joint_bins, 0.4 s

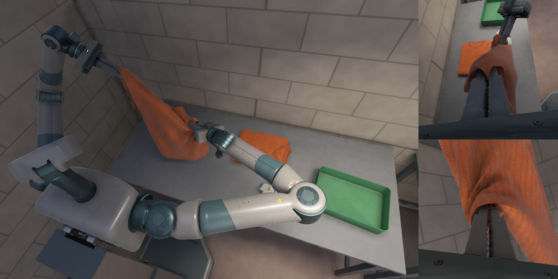R joints 107 71 -108 138 -105 19 -139, 522 -135 542, 45 80 -40, -72 59 36, 4. L joints 95 42 -40 106 117 -89 -9, 516 120 785, 15 -75 -65, -99 -11 -10, 3. Torso joints 923. Base. Camera -42 -505 1342, 52 27 -81, 33 -94 -10

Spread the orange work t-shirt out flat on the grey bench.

128 128 128 128 128 128 128 0 128 128 128 128 128 128 128 0 128 128 128 128
